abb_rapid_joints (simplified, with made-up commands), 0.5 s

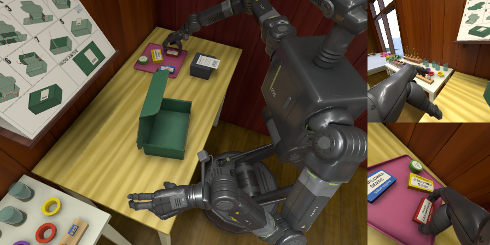R joints 78 91 -105 83 80 -23 20, 400 -640 24, 3 -1 -100, 95 -32 3, 68, tips 15 6 125, 23 88 125, 6 88 125, -10 41 57, -22 41 51. L joints 17 29 -1 125 22 -68 55, 523 249 202, 54 -43 -72, -82 -44 -35, 96, tips 15 12 123, 24 -106 124, 6 -106 126, -10 -40 66, -21 -39 59. Torso joints 290. Base. Camera 469 470 852, -8 -58 -81, -100 9 4
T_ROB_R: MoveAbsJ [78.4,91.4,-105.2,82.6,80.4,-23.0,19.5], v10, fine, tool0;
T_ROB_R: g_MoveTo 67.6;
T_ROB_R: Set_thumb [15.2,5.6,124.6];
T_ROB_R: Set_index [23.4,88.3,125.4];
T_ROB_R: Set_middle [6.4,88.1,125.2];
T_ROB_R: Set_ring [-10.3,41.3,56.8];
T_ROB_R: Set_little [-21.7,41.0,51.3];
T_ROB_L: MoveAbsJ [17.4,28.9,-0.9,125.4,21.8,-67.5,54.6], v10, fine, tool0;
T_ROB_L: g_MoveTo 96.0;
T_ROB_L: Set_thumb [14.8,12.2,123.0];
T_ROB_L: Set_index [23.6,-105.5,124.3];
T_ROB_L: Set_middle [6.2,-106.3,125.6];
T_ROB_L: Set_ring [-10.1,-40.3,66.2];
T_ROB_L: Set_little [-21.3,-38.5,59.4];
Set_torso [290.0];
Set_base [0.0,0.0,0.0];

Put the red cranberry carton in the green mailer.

T_ROB_R: MoveAbsJ [90.1,97.5,-103.9,102.4,63.9,-39.6,36.1], v200, fine, tool0;
T_ROB_R: g_MoveTo 52.7;
T_ROB_R: Set_thumb [15.8,17.2,124.4];
T_ROB_R: Set_index [23.6,83.2,125.6];
T_ROB_R: Set_middle [6.3,81.9,125.2];
T_ROB_R: Set_ring [-10.5,41.5,56.7];
T_ROB_R: Set_little [-21.4,41.4,50.8];
T_ROB_L: Set_thumb [14.8,11.8,123.1];
T_ROB_L: Set_index [23.7,-105.6,124.2];
T_ROB_L: Set_middle [6.3,-106.5,125.7];
T_ROB_L: Set_ring [-10.2,-40.6,66.1];
T_ROB_L: Set_little [-21.4,-38.5,59.8];
